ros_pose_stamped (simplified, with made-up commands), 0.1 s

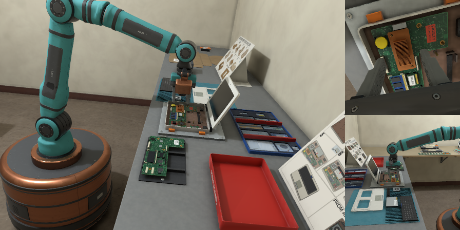R 370 578 48, 0 0 -100, 35 94 0, 55. Camera 1367 155 478, -84 33 -43, 32 94 9
pose: {position: {x: 0.3701, y: 0.5781, z: 0.0484}, orientation: {x: -0.180, y: -0.984, z: 0.002, w: 0.001}}
gripper: {position: 0.0551}

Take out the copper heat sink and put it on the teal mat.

pose: {position: {x: 0.3706, y: 0.5779, z: 0.0443}, orientation: {x: -0.182, y: -0.983, z: 0.000, w: -0.001}}
